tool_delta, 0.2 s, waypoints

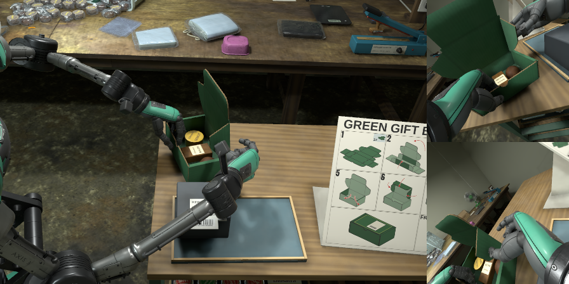R 85 696 833, -33 25 91, 94 -1 34, 29, tips 14 17 124, 15 77 125, 6 44 74, -10 40 66, -22 39 59. L -64 781 921, 23 95 -20, -96 19 -20, 0, tips 16 -41 123, 19 -54 125, 3 -51 125, -13 -48 121, -28 -50 109. Base. Camera 1639, 4 64 77, 100 -6 0

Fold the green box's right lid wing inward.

R504504519500500500504t502497501i500500500m500500500r500500500l500500500 L498502509499500499500t502471485i501518491m502510495r501505498l500499500 B500500500
